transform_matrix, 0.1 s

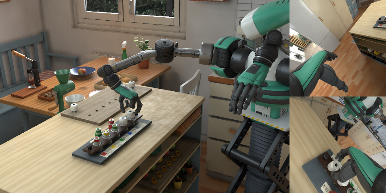R 477 -412 86, 1 0 -100, -69 73 0, 43, tips 15 18 124, 24 76 125, 6 76 125, -10 39 63, -21 39 58. L 443 171 298, 0 0 -100, -100 0 0, 96, tips 15 12 123, 21 -106 124, 4 -106 125, -13 -107 122, -28 -104 102. Base. Camera 1334 762 747, -58 -72 -38, -77 63 -2
right matrix: -0.727 -0.687 0.006 0.477 -0.687 0.727 0.004 -0.412 -0.007 -0.001 -1.000 0.086; gripper: 0.043; thumb: 0.015 0.018 0.124; index: 0.024 0.076 0.125; middle: 0.006 0.076 0.125; ring: -0.010 0.039 0.063; little: -0.021 0.039 0.058
left matrix: 0.001 -1.000 0.000 0.443 -1.000 -0.001 0.001 0.171 -0.001 0.000 -1.000 0.298; gripper: 0.096; thumb: 0.015 0.012 0.123; index: 0.021 -0.106 0.124; middle: 0.004 -0.106 0.125; ring: -0.013 -0.107 0.122; little: -0.028 -0.104 0.102
base: 0.000 0.000 0.000

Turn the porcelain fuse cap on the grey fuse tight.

right matrix: -0.352 -0.936 -0.002 0.476 -0.936 0.352 -0.003 -0.412 0.004 0.001 -1.000 0.087; thumb: 0.016 0.018 0.124; ring: -0.010 0.039 0.064; little: -0.021 0.039 0.060
left matrix: 0.000 -1.000 0.000 0.443 -1.000 0.000 0.000 0.171 0.000 0.000 -1.000 0.298
